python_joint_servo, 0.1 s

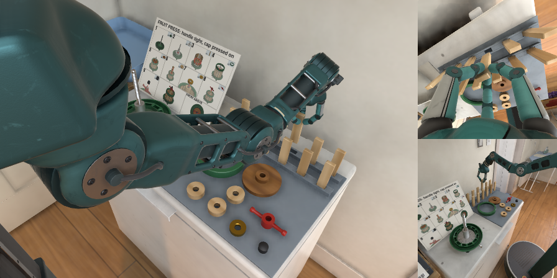R joints -14 52 53 25 -67 141, 681 200 172, 9 3 -100, -63 -77 -8, 9, tips 0 -15 152, 10 6 152, -12 7 152. Torso joints 759. Base. Camera 79 -269 789, 36 61 -71, 87 -50 1
arm.servo_j([-0.252, 0.909, 0.927, 0.434, -1.176, 2.457])
arm.gripper.move(0.009)
arm.move_thumb(0.000, -0.015, 0.152)
arm.move_index(0.010, 0.006, 0.152)
arm.move_middle(-0.012, 0.007, 0.152)
torso.move(0.759)
base.move(0.000, 0.000, 0.000)

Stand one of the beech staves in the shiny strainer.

arm.servo_j([-0.279, 0.907, 1.106, 0.452, -1.384, 2.457])
arm.gripper.move(0.000)
arm.move_thumb(0.000, -0.006, 0.149)
arm.move_index(0.001, 0.001, 0.147)
arm.move_middle(-0.001, 0.001, 0.147)
